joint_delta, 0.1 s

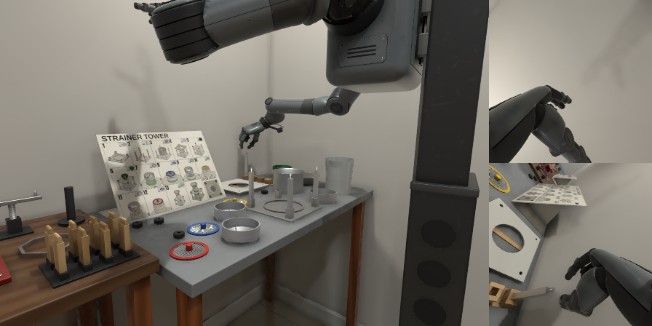R joints 34 37 -9 59 78 -53 -87, 726 -362 180, 49 -6 -87, 42 89 17, 16, tips 17 24 123, 25 69 125, 6 44 75, -13 40 67. L joints 39 58 -28 123 -5 -59 -20, 652 231 631, 81 59 4, -59 81 -8, 96, tips 17 13 122, 29 -106 123, 6 -107 125, -18 -107 121. Torso joints 792. Base. Camera -131 775 312, 60 -79 -15, -80 -60 0

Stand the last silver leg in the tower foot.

R505492500478505505481500t500500500i500500500m500500500r500500500 L500500500499500500500500 B500500500
